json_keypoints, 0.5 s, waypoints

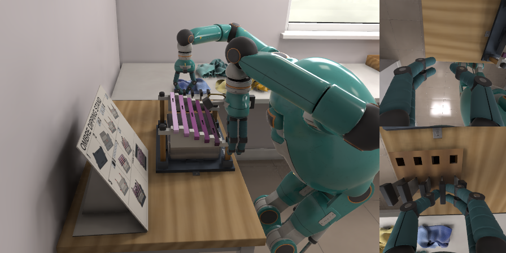R 469 -335 117, 0 0 -100, 100 2 0, 7, tips 0 -12 145, 12 11 146, -12 11 147. L 388 367 229, 0 0 -100, 1 -100 0, 27, tips 0 23 146, 12 -22 147, -12 -21 146. Base. Camera 562 1111 648, -8 -89 -44, -100 7 3
{"right": {"points": [468.9, -335.5, 236.6, 455.7, -335.7, 116.6, 482.2, -335.2, 116.6], "thumb": [0.0, -12.5, 145.2], "index": [11.5, 11.4, 146.3], "middle": [-11.5, 11.0, 146.7]}, "left": {"points": [388.0, 367.3, 348.9, 388.1, 343.6, 228.9, 387.7, 390.7, 228.9], "thumb": [0.0, 22.6, 145.6], "index": [11.5, -21.6, 146.8], "middle": [-11.5, -21.3, 146.5]}, "base": [0.0, 0.0, 0.000]}

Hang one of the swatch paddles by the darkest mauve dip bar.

{"right": {"points": [467.2, -331.2, 296.2, 457.2, -331.3, 176.2, 477.2, -330.9, 176.2], "thumb": [0.0, 3.8, 138.0], "index": [11.5, 0.0, 141.4], "middle": [-11.5, -1.3, 141.4]}, "left": {"points": [387.8, 367.4, 349.1, 387.9, 343.7, 229.1, 387.5, 390.9, 229.1], "thumb": [0.0, 22.6, 145.7], "index": [11.5, -21.9, 146.3], "middle": [-11.5, -21.4, 146.0]}, "base": [0.2, 0.1, 0.000]}
